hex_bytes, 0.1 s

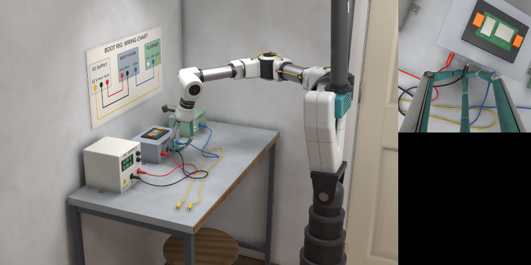R -101 870 2066, -24 97 11, 51 2 86, 5, tips 0 -12 199, 3 6 197, -6 5 197. Base. Camera 914, 0 36 93, 100 1 0

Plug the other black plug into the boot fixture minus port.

8098007FE80481B7FFF04800800800800800800800800800800800800
